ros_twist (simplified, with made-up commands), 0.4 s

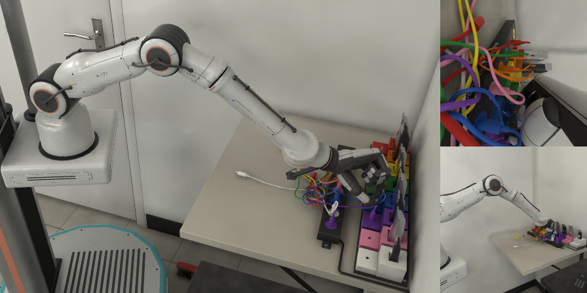R 929 -248 51, 61 -53 -60, 69 72 7, 0, tips 25 52 155, 27 78 157, 9 64 89, -15 61 79, -31 59 72. Base. Camera 392 -1119 919, 8 79 -61, 100 -9 2

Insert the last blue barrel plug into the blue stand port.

twist: {linear: {x: -0.013, y: 0.011, z: -0.007}, angular: {x: 0.00, y: 0.00, z: 0.00}}
gripper: {position: 0.000}
thumb: {thumb_x: 0.000, thumb_y: 0.000, thumb_z: 0.000}
index: {index_x: 0.000, index_y: 0.000, index_z: 0.000}
middle: {middle_x: 0.000, middle_y: 0.000, middle_z: 0.000}
ring: {ring_x: 0.000, ring_y: 0.000, ring_z: 0.000}
little: {little_x: 0.000, little_y: 0.000, little_z: 0.000}
cmd_vel: {linear: {x: 0.000, y: 0.000}, angular: {z: 0.000}}
